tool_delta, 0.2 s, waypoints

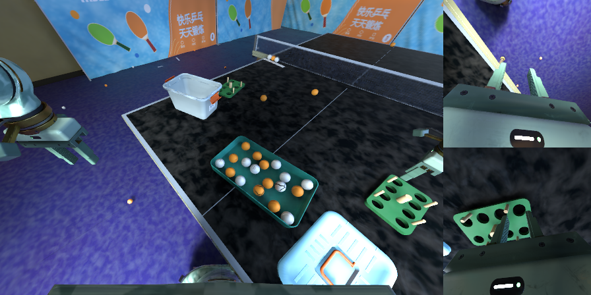R 676 470 269, 1 100 0, 85 -1 53, 36. L -367 317 227, 0 100 0, -100 0 0, 46. Base. Head 0 50. Camera 1300, 0 77 64, 100 0 0

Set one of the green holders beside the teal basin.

R502498518 L500500500500500500500 B500500500
